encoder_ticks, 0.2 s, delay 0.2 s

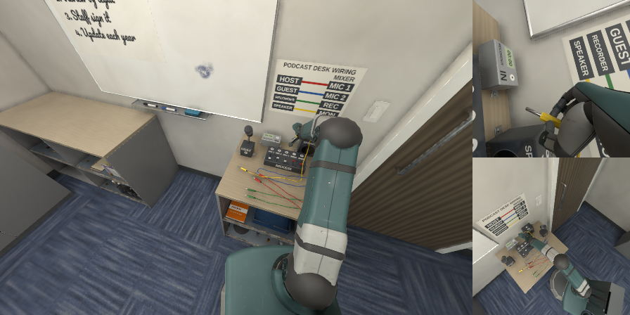R joints 17 44 88 -10 -35, 756 -225 175, 29 -46 -84, 95 19 23, 1, tips 18 36 105, 18 59 107, 6 45 63. Torso joints 659. Base. Camera 19 171 790, 67 -1 -74, -2 -100 0
2245,2552,3044,1939,1645,1,18,36,105,18,59,107,6,45,63,659,0,0,2048

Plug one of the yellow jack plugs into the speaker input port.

2297,2625,2857,2020,1422,0,19,47,99,20,47,101,6,45,63,659,0,0,2048
